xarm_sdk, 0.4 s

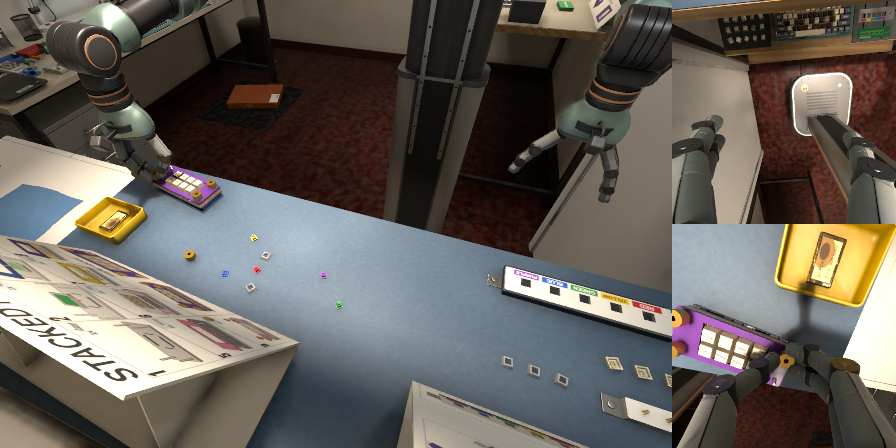R 399 -475 49, 0 1 -100, 28 -96 -1, 6, tips 0 -12 145, 12 10 146, -12 11 146. L 173 263 62, -1 -1 -100, -13 -99 1, 126, tips 0 75 145, 12 -74 147, -12 -74 147. Base. Camera 749 74 471, -61 -27 -75, -37 93 -3
right.set_servo_cartesian([398.8, -474.9, 48.6, -179.6, -0.1, 16.0])
right.set_gripper_position(39)
right.move_thumb(0.0, -12.3, 145.0)
right.move_index(11.5, 9.8, 145.8)
right.move_middle(-11.5, 11.3, 145.8)
left.set_servo_cartesian([172.6, 263.2, 62.2, 179.6, 0.3, -7.5])
left.set_gripper_position(850)
left.move_thumb(0.0, 75.1, 145.4)
left.move_index(11.5, -74.1, 146.5)
left.move_middle(-11.5, -74.1, 146.5)
base.move(0.0, 0.0, 0.0)

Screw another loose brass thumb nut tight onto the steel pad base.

right.set_servo_cartesian([400.1, -476.3, 47.8, -179.9, -0.2, -33.8])
right.set_gripper_position(0)
right.move_thumb(0.0, 0.8, 139.4)
right.move_index(11.5, 1.2, 141.5)
right.move_middle(-11.5, 1.6, 141.7)
left.set_servo_cartesian([172.8, 262.8, 62.3, 179.5, 0.4, -7.5])
base.move(-0.1, 0.0, 0.0)
